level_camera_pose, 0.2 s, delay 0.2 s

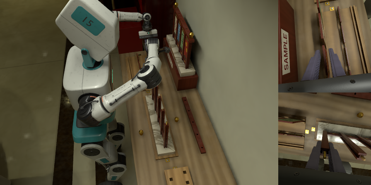R 30 1022 991, 0 100 1, 15 1 -99, 20. L 19 1118 1339, 7 90 -43, -99 1 -15, 25. Base. Camera 2029, -4 76 65, 100 6 0
R508756498500600501515501401020 L505779585507590457401501485025 B500500500

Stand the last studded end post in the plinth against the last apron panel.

R508756498500600501515501401000 L505779585507590457401500485025
